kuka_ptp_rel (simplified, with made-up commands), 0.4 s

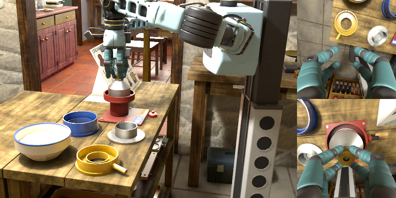R joints 80 47 -83 104 -97 91 -17, 469 -180 191, 0 0 -100, -28 -96 0, 9, tips 19 -12 130, 19 13 130, -19 13 130, -19 -13 130. L joints 114 62 -100 107 104 -98 135, 445 273 329, 0 0 -100, 0 -100 0, 29, tips 19 22 131, 19 -22 131, -19 -22 131, -19 23 131. Torso joints 693. Base. Camera 342 1397 631, 0 -94 -33, -100 0 2

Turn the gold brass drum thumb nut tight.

R: PTP_REL {A1 0.13, A2 -0.04, A3 -0.08, A4 -0.02, A5 0.08, A6 0.12, A7 50.29}
R: GRIP(0.0)
L: PTP_REL {A1 0.06, A2 -0.04, A3 0.04, A4 -0.06, A5 0.06, A6 -0.08, A7 0.00}
L: GRIP(29.2)
